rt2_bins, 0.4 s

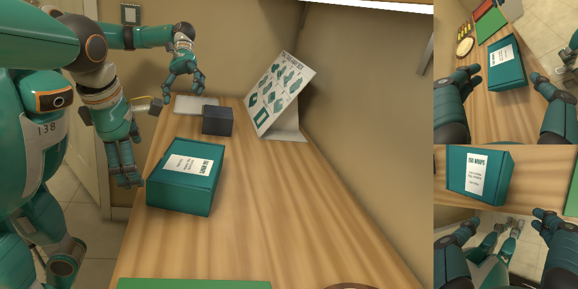R 379 -162 174, 19 37 -91, 19 -92 -33, 90, tips 0 -54 145, 12 53 146, -12 53 147. L 421 165 200, 11 -80 -59, -83 25 -50, 84, tips 0 51 146, 12 -50 146, -12 -50 147. Base. Camera 516 -632 466, 2 89 -46, 99 3 11

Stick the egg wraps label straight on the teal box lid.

0 118 92 137 132 117 139 72 128 128 128 128 128 128 128 128 128 128 128 128 128 128 128 85 128 128 128 128 128 128 128 128 128 128 128 128
